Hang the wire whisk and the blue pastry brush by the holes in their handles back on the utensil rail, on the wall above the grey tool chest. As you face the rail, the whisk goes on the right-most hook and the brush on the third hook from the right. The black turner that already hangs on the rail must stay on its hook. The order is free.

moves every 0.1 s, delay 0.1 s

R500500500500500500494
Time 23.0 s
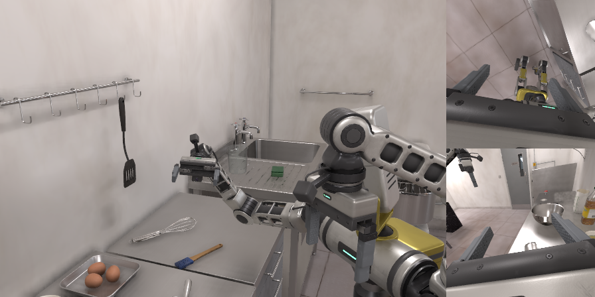C516 R477595500496507400400491503110e519650564 L544585381500600500459500591110e607565386

R496503503502501500500
R490507508505502499487
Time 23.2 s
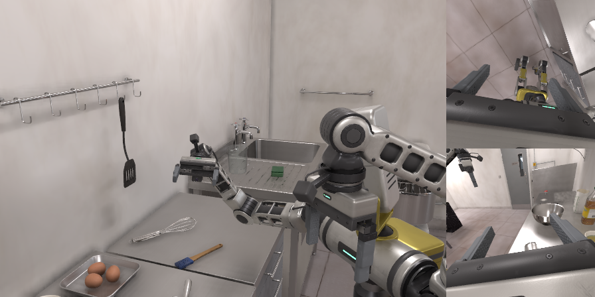C516 R477595500496507400400491503104e519650564 L544585381500600500459500591110e607565386

R482513516509505498500
R476519523513507497487
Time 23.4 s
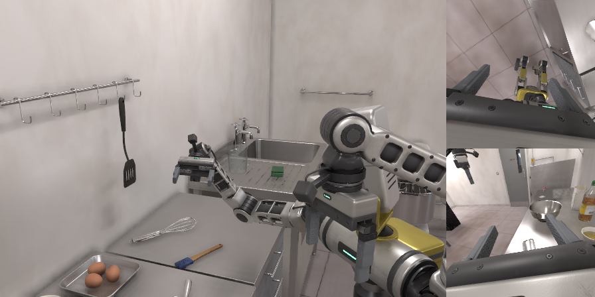C516 R474597502494512401400492505091e519649565 L544585381500600500459500591110e607565386

R473523527515509497500
R472525530515511496488
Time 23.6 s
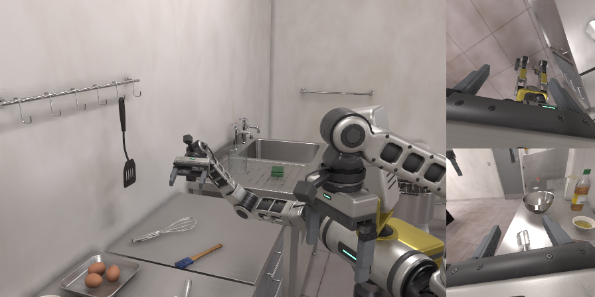C516 R468602507489522403401493510078e520646566 L544585381500600500459500591110e607565386

R473527531515513495500
R474527532514514495488
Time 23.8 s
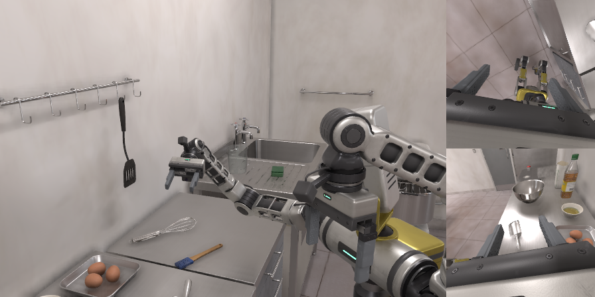C516 R462607513482533407402495517066e520643567 L544585381500600500459500591110e607565386

R476527532513514495500
R478528533513514495496
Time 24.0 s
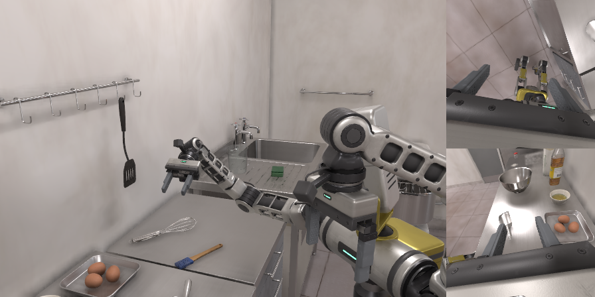C516 R457613520474543413404496527054e522641569 L544585381500600500459500591110e607565386

R479528533513515495500
R479528532512515495500
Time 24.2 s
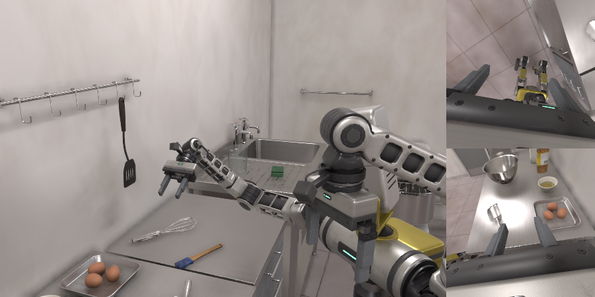C516 R452619527467552421407496536050e523639570 L544585381500600500459500591110e607565386

R480529532512515495500
R481529532511516495500
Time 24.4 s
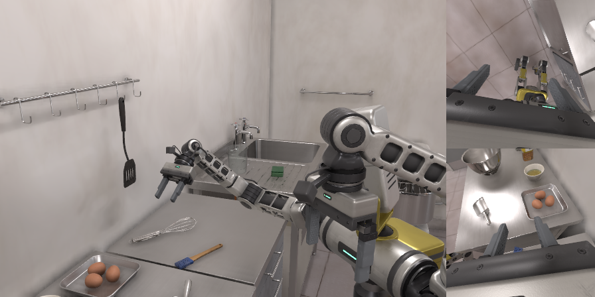C516 R447625534461560430411496546050e524639571 L544585381500600500459500591110e607565386

R481529532511516495500
R481529532511516495500
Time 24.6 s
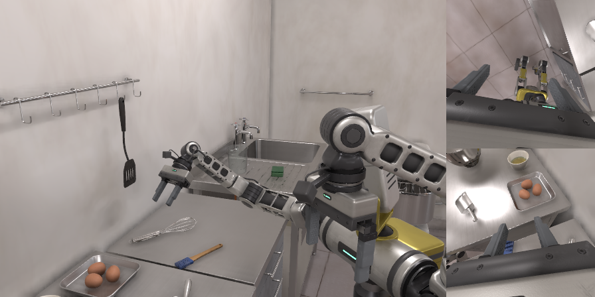C516 R443631541455566440417495556050e525638572 L544585381500600500459500591110e607565386

R481529532511516495500
R481530532511516496500
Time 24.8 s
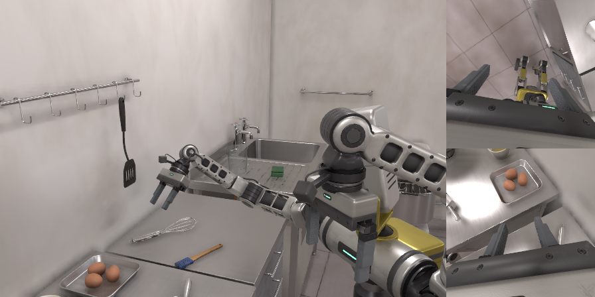C516 R439638547452573451424493565050e525638572 L544585381500600500459500591110e607565386

R481530532510516496500
R481531531510517496500
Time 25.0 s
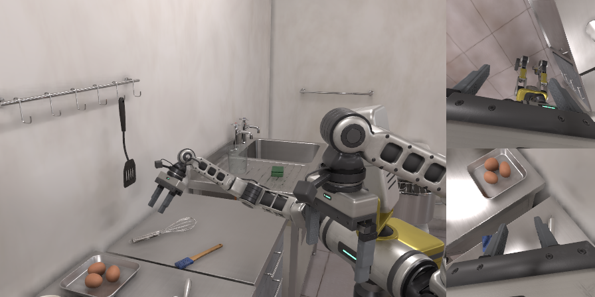C516 R435644554449577463432490572050e525638572 L544585381500600500459500591110e607565386

R481530531510517496500
R481530530510516496500
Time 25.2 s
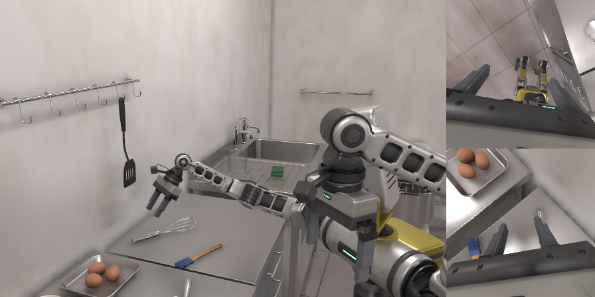C516 R430651561447581475441486579050e524639571 L544585381500600500459500591110e607565386

R484531525508513497500
R488532518505509499500
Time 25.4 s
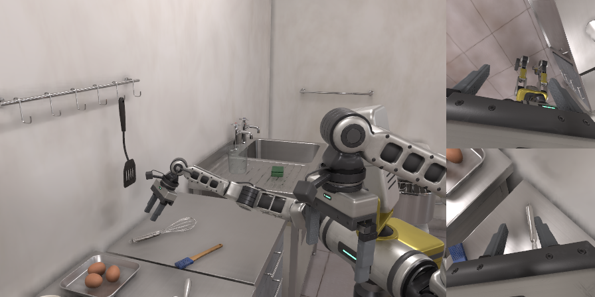C516 R426657567448584487450482584050e522640569 L544585381500600500459500591110e607565386

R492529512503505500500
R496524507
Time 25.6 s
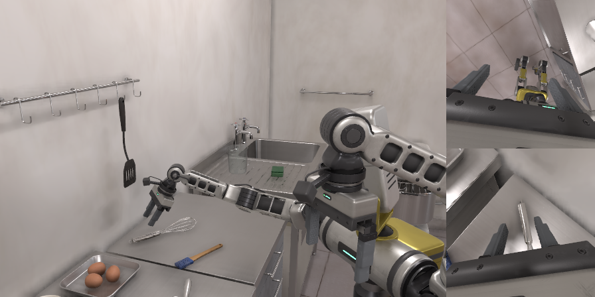C516 R424664570447585492454480587050e521641568 L544585381500600500459500591110e607565386

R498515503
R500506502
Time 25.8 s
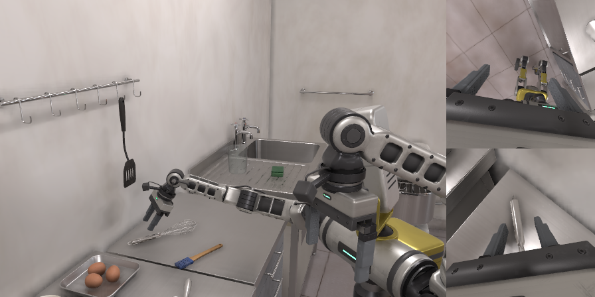C516 R423669571447585493455479587050e521642568 L544585381500600500459500591110e607565386

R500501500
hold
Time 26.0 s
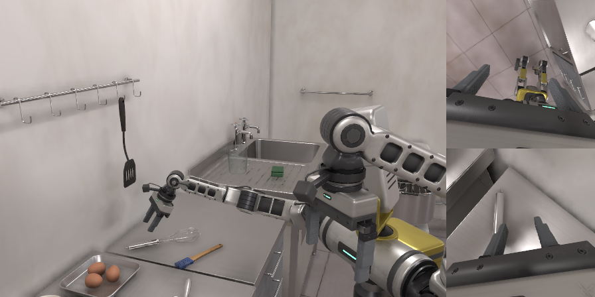C516 R423669572447585493455479587050e521643568 L544585381500600500459500591110e607565386

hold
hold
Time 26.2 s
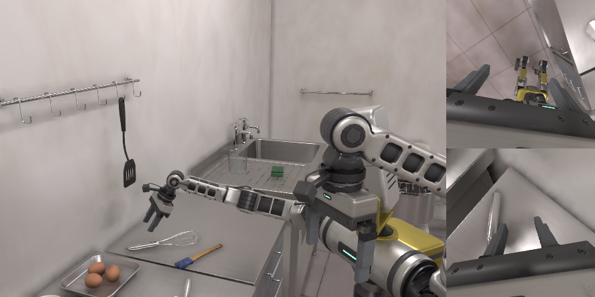C516 R423669572447585493455479587050e521643568 L544585381500600500459500591110e607565386

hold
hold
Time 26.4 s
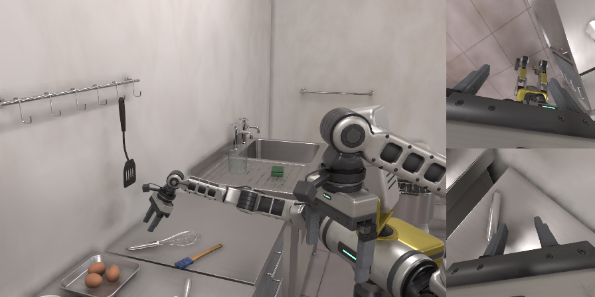C516 R423669572447585493455479587050e521643568 L544585381500600500459500591110e607565386

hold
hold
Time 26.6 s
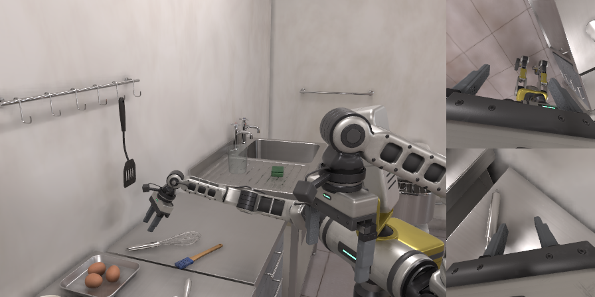C516 R423669572447585493455479587050e521643568 L544585381500600500459500591110e607565386

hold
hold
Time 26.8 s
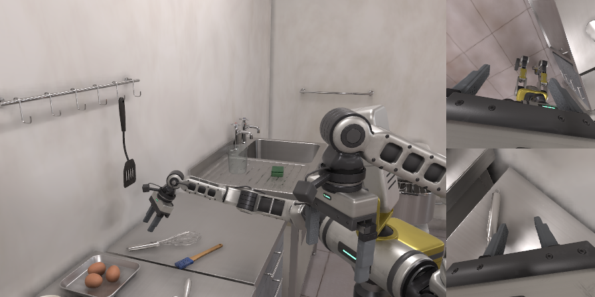C516 R423669572447585493455479587050e521643568 L544585381500600500459500591110e607565386

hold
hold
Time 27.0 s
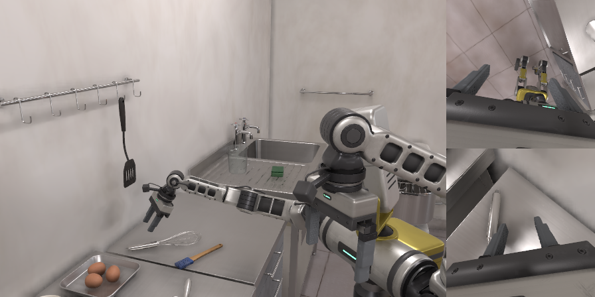C516 R423669572447585493455479587050e521643568 L544585381500600500459500591110e607565386

hold
hold
R501501496498503500500
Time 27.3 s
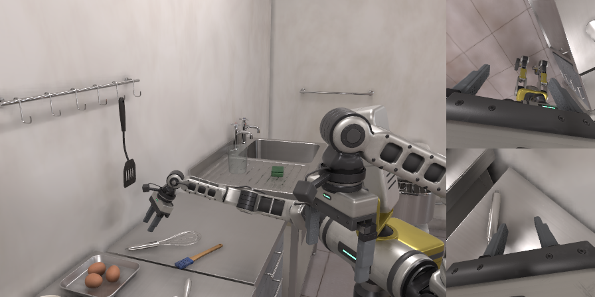C516 R423669572447585493455479587050e521643568 L544585381500600500459500591110e607565386

R501503490495505501497
R502505485493508502500
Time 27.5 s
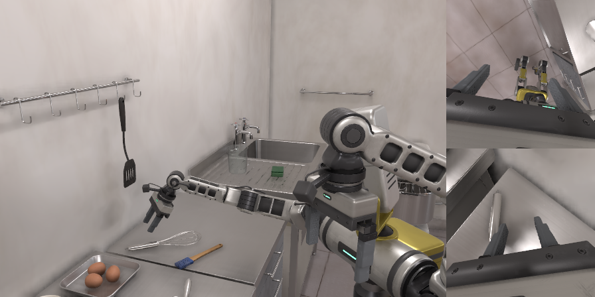C516 R424670570447584493457481588050e522643568 L544585381500600500459500591110e607565386

R502506483492510502500
R502506480491510503500
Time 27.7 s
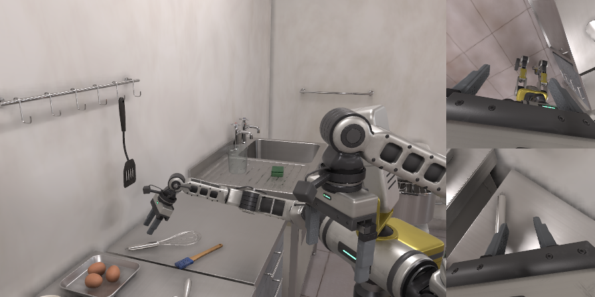C516 R424671567445583492463485592047e523644570 L544585381500600500459500591110e607565386

R502506480490510503500
R503508480490510503500
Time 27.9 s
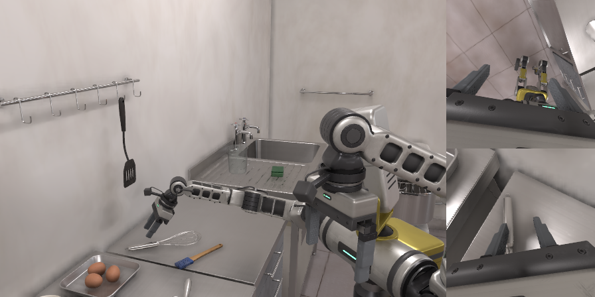C516 R425672563443581490471491595047e525644572 L544585381500600500459500591110e607565386

R503510482491510502500
R502515488494506501500
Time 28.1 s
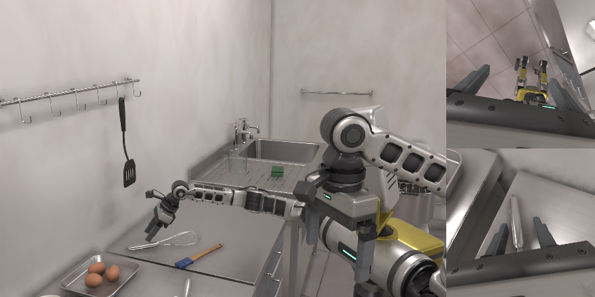C516 R425674559440580489478497598047e528644573 L544585381500600500459500591110e607565386

R500519496
R500520500
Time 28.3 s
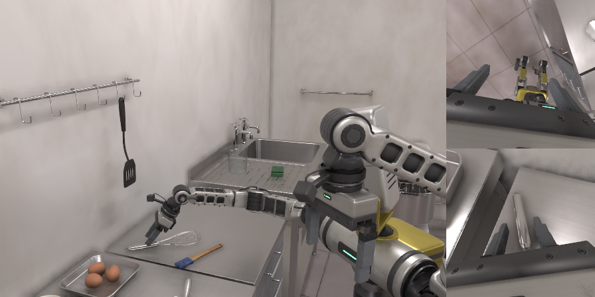C516 R426677557440579488482501598047e529645574 L544585381500600500459500591110e607565386

R500516500
R500509500
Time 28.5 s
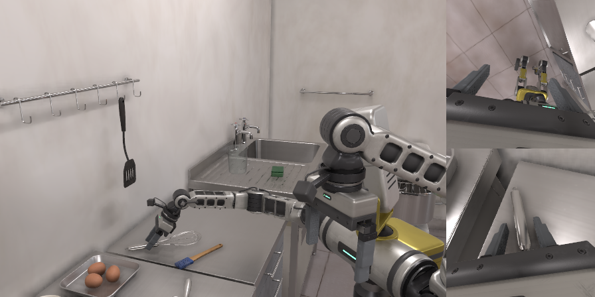C516 R426681557440579488482501598047e530645575 L544585381500600500459500591110e607565386

hold
hold
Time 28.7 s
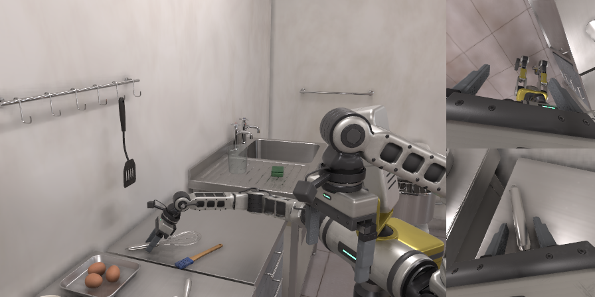C516 R425683557440579488481501598047e530646575 L544585381500600500459500591110e607565386

R500500500500500500460
R500500500500500500460
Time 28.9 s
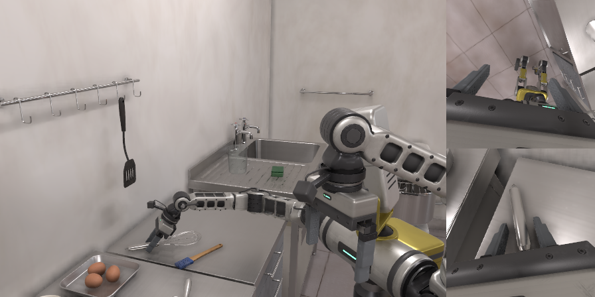C516 R426683557440579488481501598045e530646575 L544585381500600500459500591110e607565386

R500500500500500500470
hold
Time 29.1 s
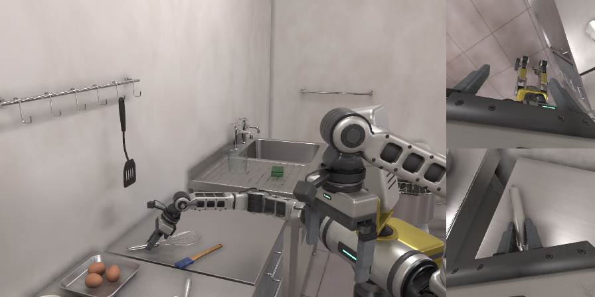C516 R426683557440579488481501598019e530646575 L544585381500600500459500591110e607565386

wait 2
R500498500 L500499500
R500494500e500497500 L500494500e500494500
R500487500e500489500 L500488500e500487500
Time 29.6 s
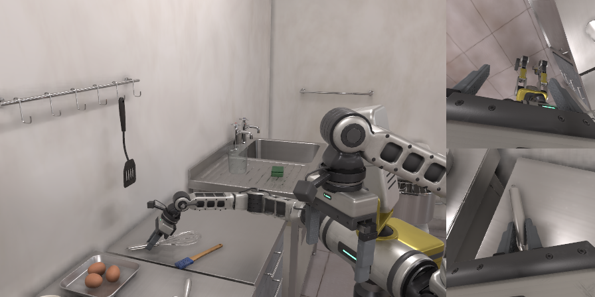C516 R426682557440579488481501598019e530646575 L544585381500600500459500591110e607565386

R500481500e500482500 L500481500e500481500
R500476500e500479500 L500477500e499479501
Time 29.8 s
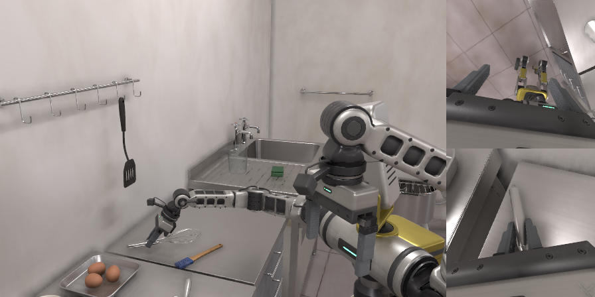C516 R426679557440579488481501598019e530644574 L544581381500600500459500591110e607562386

R500473500e500478500 L500474500e498477505
R500476500e500478500 L500476500e499478503
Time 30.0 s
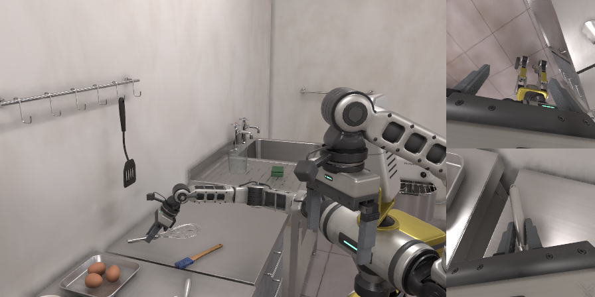C516 R425674557440579488481501598019e530639574 L544576381500600500459500591110e607558386

R500477500e500478500 L500477500e500478503
R500480500e501479500 L500480500e500479499
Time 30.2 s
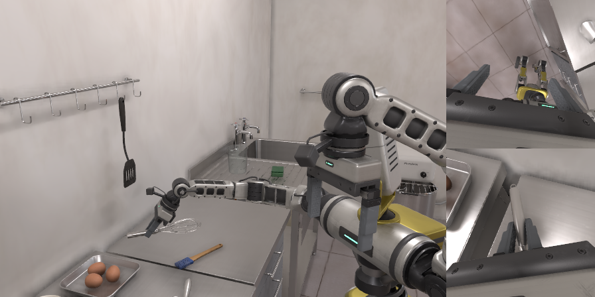C516 R426669557440579488481501598019e529635574 L544571381500600500459500591110e606553387

R500480500e501479500 L500480500e501479498
R500478500e500479500 L500478500e500478501
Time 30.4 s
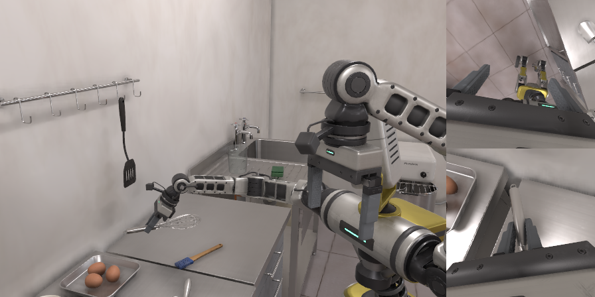C516 R426664557440579488481501598019e529630574 L544566381500600500459500591110e606549387

R500477500e500478500 L500477500e500478502
R500479500e500478500 L500479500e500479500
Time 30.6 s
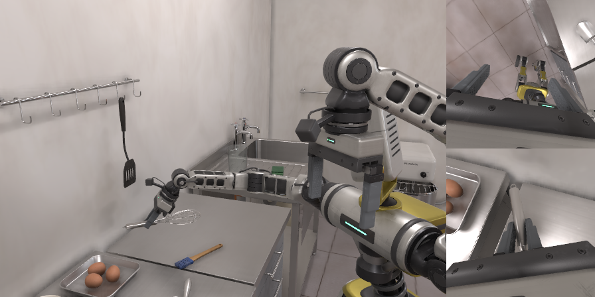C516 R425659557440579488481501598019e529626574 L544561381500600500459500591110e606544387

R500480500e501479500 L500481500e501480498
R500479500e501480500 L500481500e500480498
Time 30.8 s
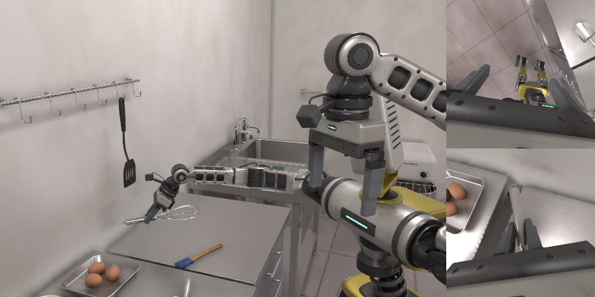C516 R425655557440579488481501598019e529621574 L544557381500600500459500591110e606539387

R500479500e500480500 L500479500e500479500
R501480500e500479500 L500479500e500479500
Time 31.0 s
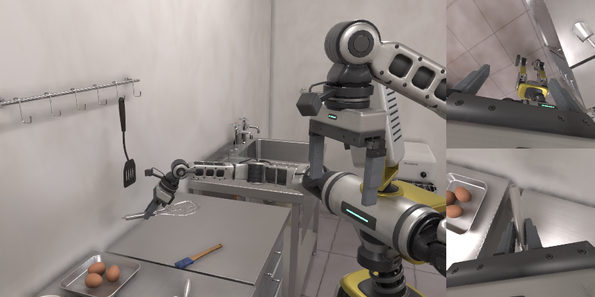C516 R425650557440579488481501598019e529616574 L544553381500600500459500591110e606535387

R500481500e501479500 L500480500e501480497
R500485500e501480500 L500485500e504480495
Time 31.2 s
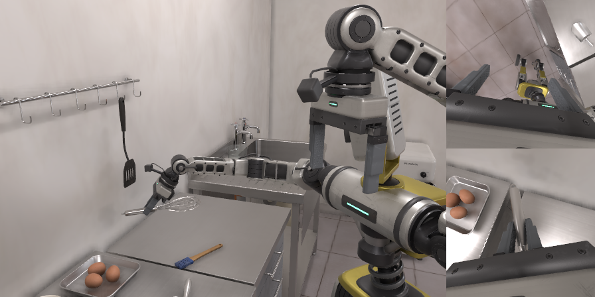C516 R426646557440579488481501598019e530612574 L544548381500600500459500591110e606530387

R500491499e501487500 L500492499e503487497
hold
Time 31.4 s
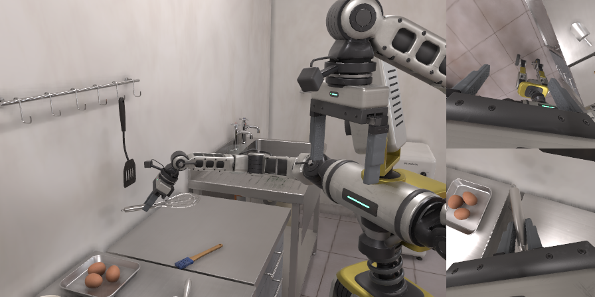C516 R426643557440579488481501598019e530608574 L544545381500600500459500591110e607526386

hold
L500499500
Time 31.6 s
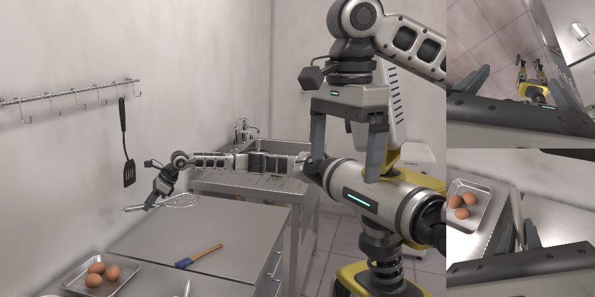C516 R426643556440579488481501598019e530607574 L544545381500600500459500591110e607525386

hold
hold
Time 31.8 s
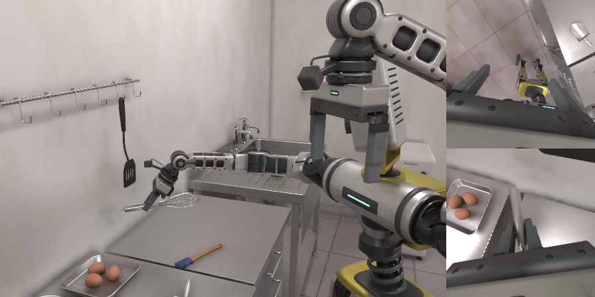C516 R425643556440579488481501598019e530607574 L544545381500600500459500591110e607525386

R507491503502503501500
R514481505504506503500
